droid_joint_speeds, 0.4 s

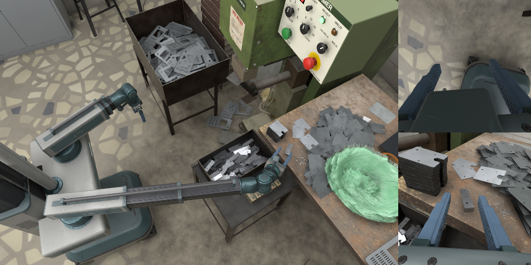R joints 16 202 223 64 -51 105, 1034 -283 798, 80 49 -35, 54 -84 3, 45. L joints 20 9 9 0 -90 0, 446 313 643, 1 0 -100, 34 -94 0, 80. Torso joints 392. Camera 494 -677 2008, 15 47 -87, 93 -37 -5

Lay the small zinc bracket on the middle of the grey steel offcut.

[0.01, 0.010, 0.010, -0.02, -0.02, 0.08, 0.44, 0.00, 0.000, 0.000, 0.00, 0.00, 0.00, 0.00, 0.000]
